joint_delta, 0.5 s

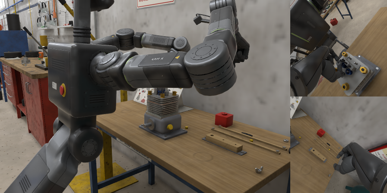R joints 132 82 -93 114 -87 85 -155, 411 -377 1114, -1 0 -100, 99 14 -1, 11, tips 15 28 124, 15 65 126, 7 43 74, -10 40 66, -22 39 60. L joints 111 1 -104 70 137 -109 -133, 400 -7 988, -1 -1 -100, 94 -35 0, 7, tips 18 -31 107, 18 -62 108, 6 -44 64, -10 -42 58, -22 -41 52. Torso joints 248. Base. Camera -352 -892 1233, 58 78 -24, 80 -60 -1

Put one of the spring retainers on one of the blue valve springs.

Rt500500500i499499500m500500500r500500500l501500499 L498497500503495507504496t500498499i500504498m500500500r500501500l500500500 B500500500
